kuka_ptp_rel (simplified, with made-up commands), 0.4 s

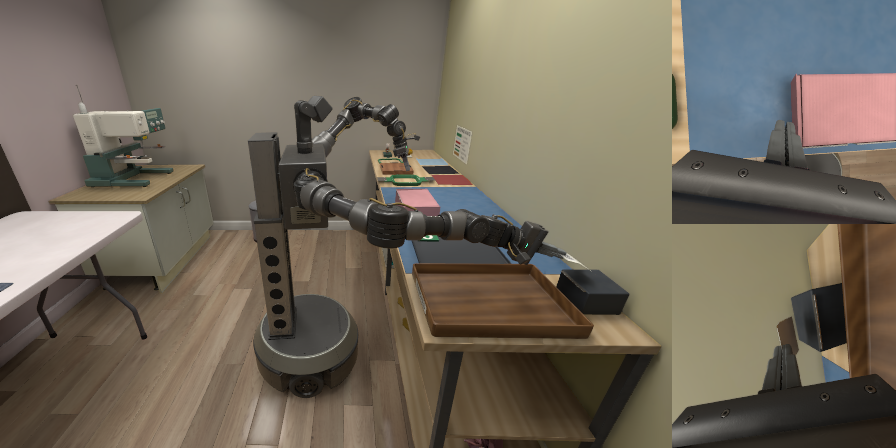R joints 96 62 -103 77 -14 -24 10, 771 -581 154, 94 -20 -29, -29 2 -96, 0. L joints 133 37 -117 107 -66 17 -39, 563 252 184, 32 -12 -94, -34 -94 1, 2. Torso joints 587. Base. Camera 100 -1305 615, 5 90 -42, 100 -6 -2

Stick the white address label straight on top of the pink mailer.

R: PTP_REL {A1 0.85, A2 2.69, A3 -0.19, A4 11.23, A5 0.80, A6 2.44, A7 -2.85}
L: PTP_REL {A1 -0.31, A2 0.07, A3 -0.07, A4 0.21, A5 0.20, A6 -0.39, A7 0.11}
L: GRIP(5.8)
SET_torso({t1 3.0})
